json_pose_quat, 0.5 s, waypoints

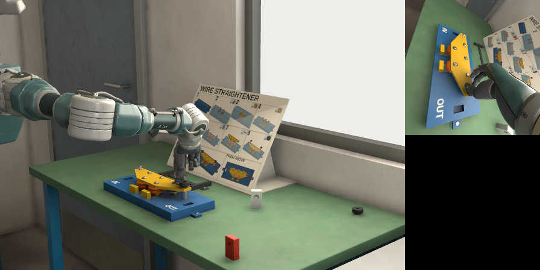R 387 -418 81, -1 1 -100, 62 78 0, 12, tips 28 49 121, 23 86 125, 7 66 126, -10 40 66, -21 39 60. Base. Camera -767 -1571 602, 71 66 -23, 68 -74 -2
{"arm": {"position": [0.387, -0.418, 0.081], "rotation": [0.006, -0.331, -0.944, -0.002], "gripper": 0.012, "thumb": [0.028, 0.049, 0.121], "index": [0.023, 0.086, 0.125], "middle": [0.007, 0.066, 0.126], "ring": [-0.010, 0.040, 0.066], "little": [-0.021, 0.039, 0.060]}, "base": [0.000, 0.000, 0.000]}

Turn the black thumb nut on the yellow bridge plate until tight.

{"arm": {"position": [0.389, -0.423, 0.079], "rotation": [0.003, -0.332, -0.943, 0.001], "gripper": 0.000, "thumb": [0.020, 0.073, 0.107], "index": [0.022, 0.064, 0.123], "middle": [0.005, 0.048, 0.117], "ring": [-0.010, 0.040, 0.063], "little": [-0.020, 0.039, 0.056]}}
